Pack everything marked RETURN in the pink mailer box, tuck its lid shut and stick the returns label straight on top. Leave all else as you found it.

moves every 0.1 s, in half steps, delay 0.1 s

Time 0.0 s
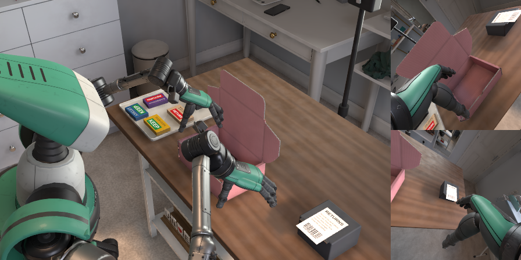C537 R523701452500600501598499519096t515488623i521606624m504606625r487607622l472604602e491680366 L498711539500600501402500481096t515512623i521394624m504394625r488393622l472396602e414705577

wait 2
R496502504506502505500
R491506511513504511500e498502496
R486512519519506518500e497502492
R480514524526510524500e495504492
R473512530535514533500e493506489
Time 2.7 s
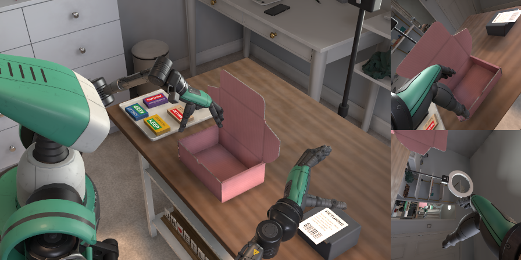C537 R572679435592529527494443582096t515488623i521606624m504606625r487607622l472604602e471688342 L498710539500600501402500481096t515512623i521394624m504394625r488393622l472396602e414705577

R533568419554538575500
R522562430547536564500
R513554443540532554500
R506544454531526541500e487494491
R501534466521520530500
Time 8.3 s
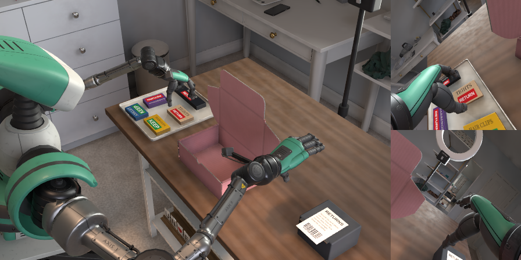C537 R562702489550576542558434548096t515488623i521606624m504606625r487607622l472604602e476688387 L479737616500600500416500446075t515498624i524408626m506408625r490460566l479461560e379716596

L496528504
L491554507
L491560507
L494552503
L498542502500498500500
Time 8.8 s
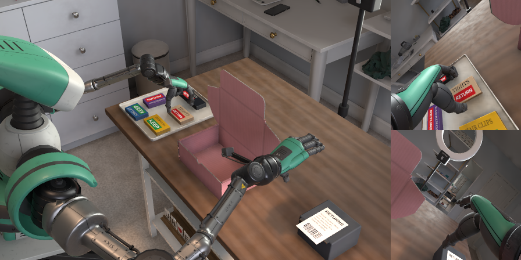C537 R562702489550576542558435548096t515488623i521606624m504606625r487607622l472604602e476688387 L478747618500600500416500446075t515498624i524408626m506408625r490460566l479461560e375720594

L500532500
L500518498
hold
hold
Lt500497500i500502500m501503500
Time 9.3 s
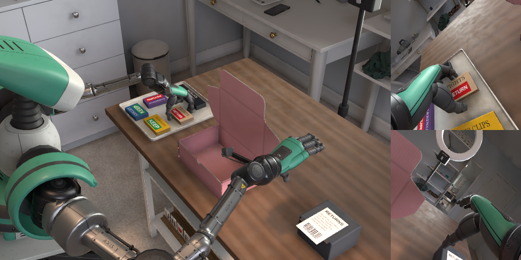C537 R562702489550576542558434548096t515488623i521606624m504606625r487607622l472604602e476688387 L478753618500600500416500445074t515498624i524408626m506409625r490460566l479461560e374721593

Lt500494500i500504500m500505500
Li500504500m500505500
Lt500495500i500504500m500505500
Lt500495500i500505500m500505500
Lt500495500i500505500m500505500
Lt500495500i500505500m500505500
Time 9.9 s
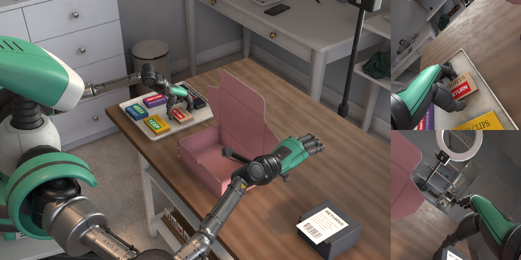C537 R562702489550576542558435548096t515488623i521606624m504606625r487607622l472604602e476688387 L478753618500600500416500445059t515490624i524415625m506416625r490460566l479461560e374721594

Lt500496500i500505500m500505500
Lt500501500i500505500m500499500
Lt500496500i500501500m500501500r500500499l500500499
Lt500491500i500502500m500503500r500500497l500500498
Lt500486499i499503500m500505499l501500497
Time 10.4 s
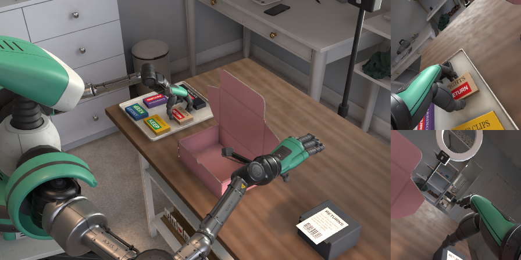C537 R562702489550576542558435548096t515488623i521606624m504606625r487607622l472604602e476688387 L478753618500600500416500445055t515488624i524418626m506418625r490460565l478461559e374721594

Lt501488499i499505500r500500497
Lt501488499i499507500m500507499r500500497l501499497
Li500507499r500500497
Lr500500497l500500498
Lr500500497l500500498
L500494500
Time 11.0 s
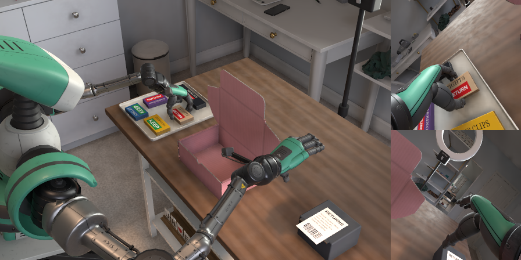C537 R562702489550576542558435548096t515488623i521606624m504606625r487607622l472604602e476688387 L478753618500600500416500445053t515487625i524419625m506419625r490460560l479460555e374721594

L500466500r500499497l500499498
L500436498
L500422482
L501424460r500499499l500499498
L504438434
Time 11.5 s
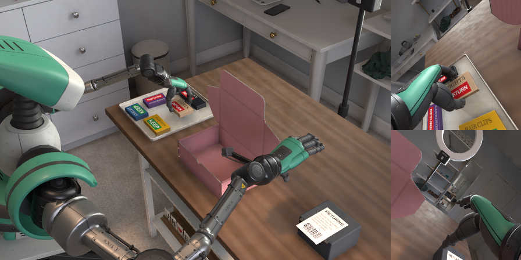C537 R562702489550576542558434548096t515488623i521606624m504606625r487607622l472604602e476688387 L478740615500600500417500445053t515487625i524419625m506419625r490459557l478459552e377718595

L506452412
L510462403r499498499
L515464401e541500492
L523470402
L533476402
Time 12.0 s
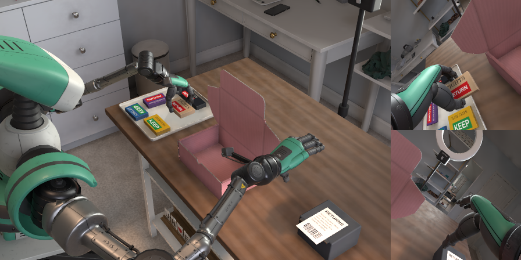C537 R562702489550576542558435548096t515488623i521606624m504606625r487607622l472604602e476688387 L481728591500600501417501445053t515487625i524419625m506419625r490457556l478458551e387718593

L543484403
L548490406498502500500
L554494410
L558496413
L560498413
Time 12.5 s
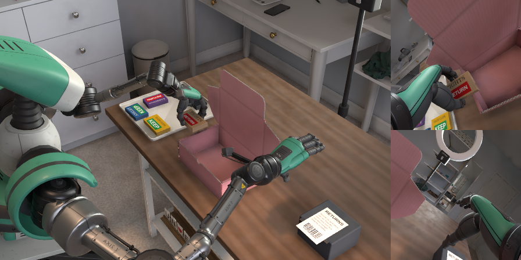C537 R562702489550576542558435548096t515488623i521606624m504606625r487607622l472604602e476688387 L494725565500600500416500446053t515487625i524419625m506419625r490457556l478458551e408718582

L560500413
L560502413e563480447
L555510416e553466462
L537532443e527470488
L518558473e502494502
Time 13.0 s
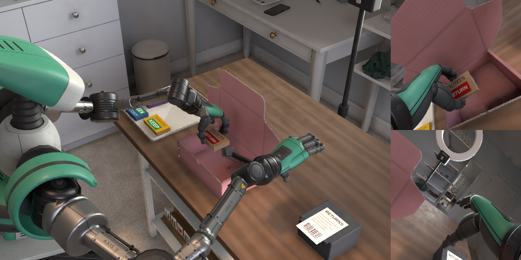C537 R562702489550576542558435548096t515488623i521606624m504606625r487607622l472604602e476688387 L510727543500600500416500445053t516487625i524419625m506419625r490457556l478458551e422712571

L505572494
L500574500
L500574500
L500568500
L498552500
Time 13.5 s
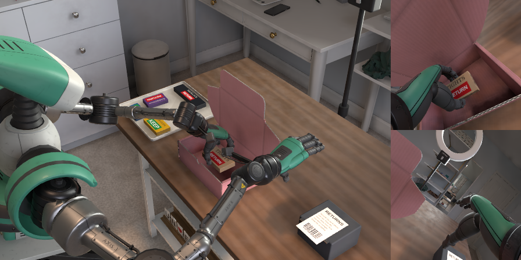C537 R562702489550576542558435548096t515488623i521606624m504606625r487607622l472604602e476688387 L511747541500600500416500445053t516487625i524419625m506419625r490457556l478458551e419719570

L498532502
L498516502
hold
L500498500
hold
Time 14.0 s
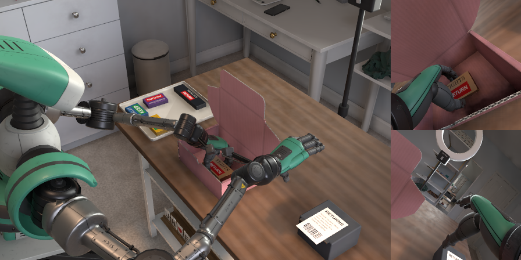C537 R562702489550576542558435548096t515488623i521606624m504606625r487607622l472604602e476688387 L511753541500600500416500445053t516487625i524419625m506419625r490457556l478458551e417721570

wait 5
Lt500494500i500503500m500503500
L500498500t500501500i500501500m500501500
Li500499500m500499500
Lt500501500i500498500m500498500
Lt500501500i500497500m500497500
Lt500502500i500497500m500497500
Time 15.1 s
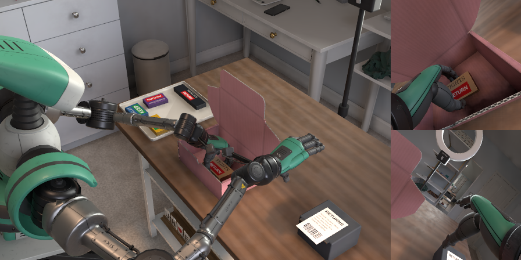C537 R562702489550576542558435548096t515488623i521606624m504606625r487607622l472604602e476688387 L511753541500600500416500445057t515489625i524417625m506417626r490457556l478458551e417721570

Lt500507500i500494500m500494500r500501504l500501503
Lt500506500
Lr500502507l501502506
Ll501501503
L498478500r500499503l500500503
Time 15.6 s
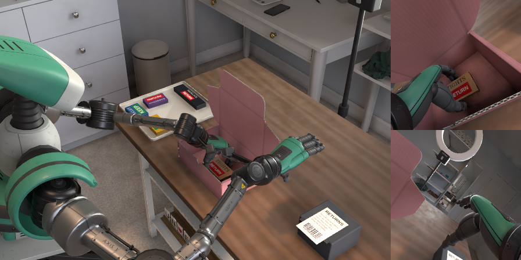C537 R562702489550576542558435548096t515488623i521606624m504606625r487607622l472604602e476688387 L511753541500600500416500445070t515496625i524411625m506411626r490459562l478460555e417721570

L498442500r500500502l500500502
L500416500r500500502
L500410500
L493414507t500506500i500493500m500493500l501500501
L484420521t500512500i500488500m500488500r500501501
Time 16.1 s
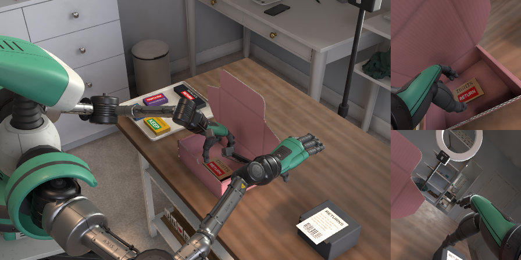C537 R562702489550576542558434548096t515488623i521606624m504606625r487607622l472604602e476688387 L511735541500600499416500445070t515496625i524411625m506411626r490459565l478460558e421714571

L468442545502502500500t500512499i499490500m500487500
L452474570i499494500l500501501
L440496587i500497500
L438500591
L438500589500502502500i500499500e423502558
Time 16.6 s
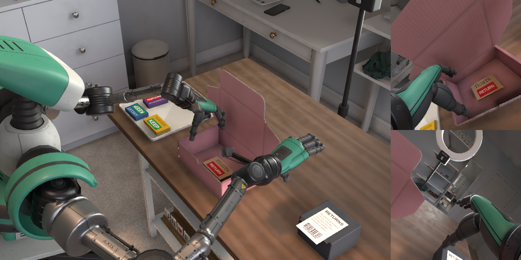C537 R562702489550576542558435548096t515488623i521606624m504606625r487607622l472604602e476688387 L499725558501600500416501446096t515509624i524397625m507397626r490460566l478461559e409714583

L438500587e419496555
L440500589500502500500
L442504591
L444506591500502502500
L446510592500502502500
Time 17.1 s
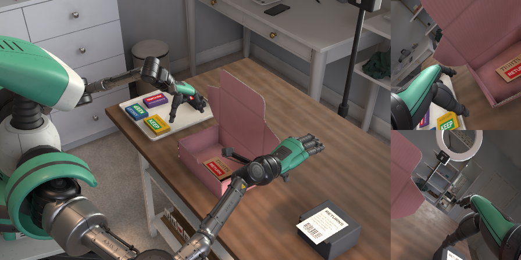C537 R562702489550576542558434548096t515488623i521606624m504606625r487607622l472604602e476688387 L483726582501600500415501448096t515509624i524398625m506397626r490460566l478461559e386713596

L448512594500502500500
L450514596500502500500
L452516596500502500500e424472516
L454518594e431468512
L454518594500502500500
